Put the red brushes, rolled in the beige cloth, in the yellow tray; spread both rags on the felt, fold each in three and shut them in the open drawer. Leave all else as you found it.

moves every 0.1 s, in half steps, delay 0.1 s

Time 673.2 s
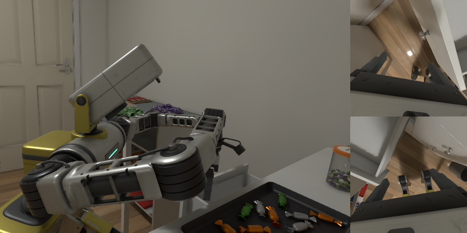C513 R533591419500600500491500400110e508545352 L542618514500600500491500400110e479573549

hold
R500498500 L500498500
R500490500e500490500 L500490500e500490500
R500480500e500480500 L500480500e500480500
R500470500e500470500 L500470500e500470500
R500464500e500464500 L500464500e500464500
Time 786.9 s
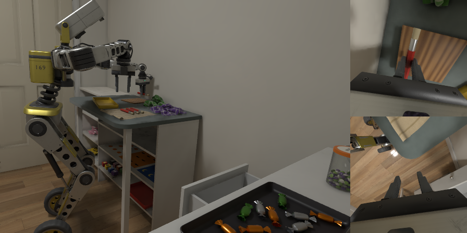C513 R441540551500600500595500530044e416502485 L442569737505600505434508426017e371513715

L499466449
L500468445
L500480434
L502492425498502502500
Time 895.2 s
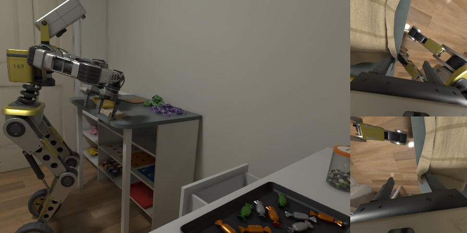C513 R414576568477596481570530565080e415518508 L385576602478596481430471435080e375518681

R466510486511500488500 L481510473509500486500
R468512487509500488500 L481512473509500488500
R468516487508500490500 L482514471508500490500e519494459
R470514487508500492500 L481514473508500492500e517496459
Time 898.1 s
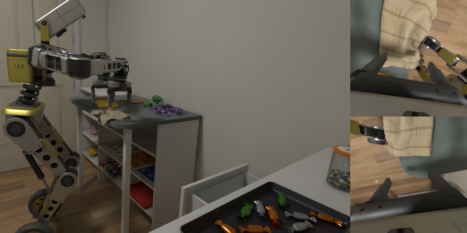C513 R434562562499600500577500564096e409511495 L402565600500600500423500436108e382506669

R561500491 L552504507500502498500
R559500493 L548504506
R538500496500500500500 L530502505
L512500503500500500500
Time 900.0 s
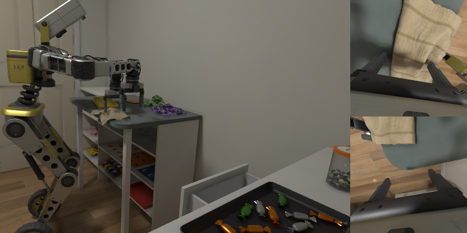C513 R451562560500600500577500564100e412513499 L419579602499600500421500439108e383515664

L500516498
L500506500
hold
hold
hold
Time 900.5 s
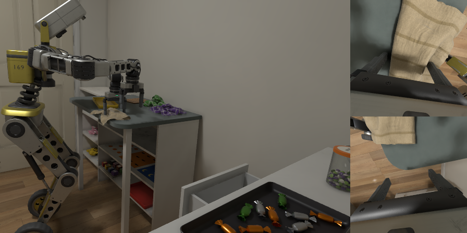C513 R451562560500600500577500564100e412513499 L419582602500600500421500438108e383517663

L500500500500500500496
hold
hold
L500500500500500500496
hold
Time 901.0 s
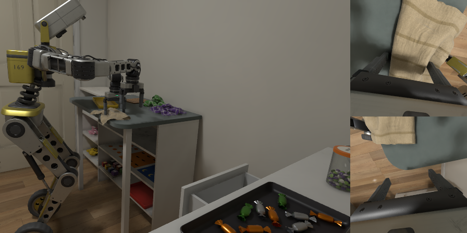C513 R451562560500600500577500564100e412513499 L419582602500600500421500438100e383517663

L500500500500500500496
hold
L500500500500500500496
hold
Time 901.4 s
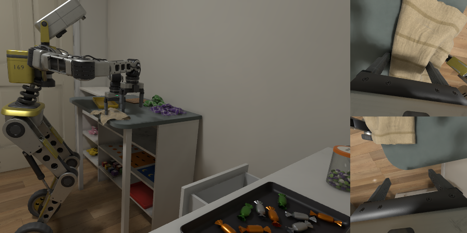C513 R451562560500600500577500564100e412513499 L419582602500600500421500438096e383517663

L500500500500500500496
hold
L500500500500500500496
hold
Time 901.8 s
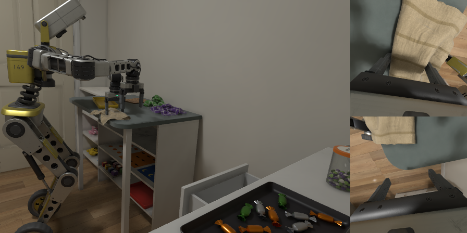C513 R451562560500600500577500564100e412513499 L419582602500600500421500438088e383517663

L500500500500500500496
hold
L500500500500500500496
hold
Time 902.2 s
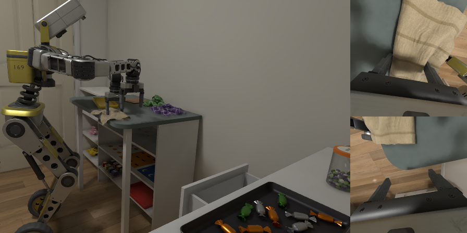C513 R451562560500600500577500564100e412513499 L419582602500600500421500438076e383517663

hold
L500500500500500500496
hold
L500500500500500500496
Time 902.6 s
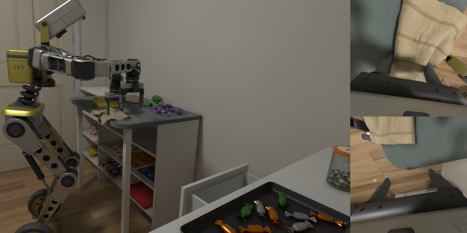C513 R451562560500600500577500564100e412513499 L419582602500600500421500438074e383517663

hold
L500500500500500500496
hold
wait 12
L500500500500500498496
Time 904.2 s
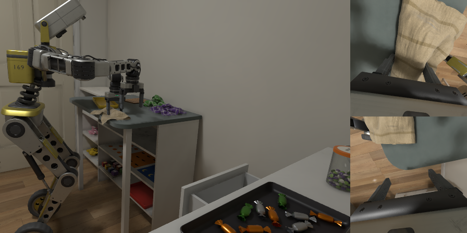C513 R451562560500600500577500564100e412513499 L419582602499600500421500439069e383517663

hold
L500500500500500500496
hold
L500500500500500500496
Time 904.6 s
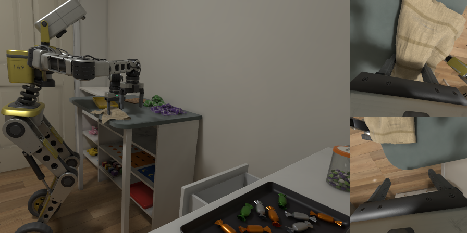C513 R451562560500600500577500564100e412513499 L419582601500600500421500439062e383517663

hold
L502498502500500500496
L502494502
L503492503500500500496
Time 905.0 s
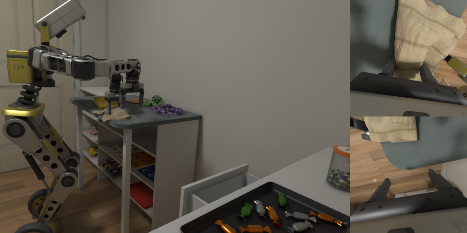C513 R451562560500600500577500564100e412513499 L419582602500600500421500439055e383517663

L502492500
L502494500500500500496
L502494500
L503492503500500500496
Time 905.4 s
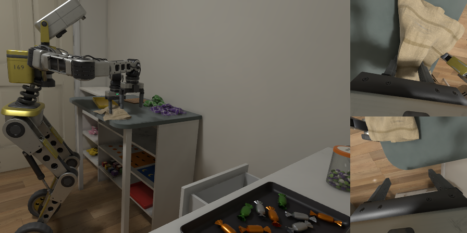C513 R451562560500600500577500564100e412513499 L420580602500600500421500439047e383516664

L503492503
L502492502500500500496
L502492502
L502492502500500500496
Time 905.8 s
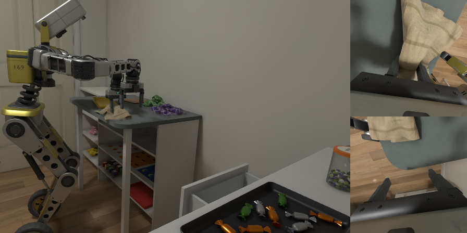C513 R451562560500600500577500564100e412513499 L420578602500600500421500439039e383515664

L503492503
L503490503500500500496
L503490503
L502492502500500500497
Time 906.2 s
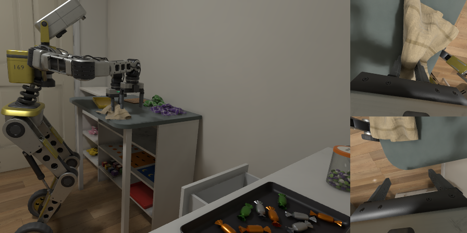C513 R451562560500600500577500564100e412513499 L421577603500600500421500439031e383514664

L502492502
L502494500
hold
hold
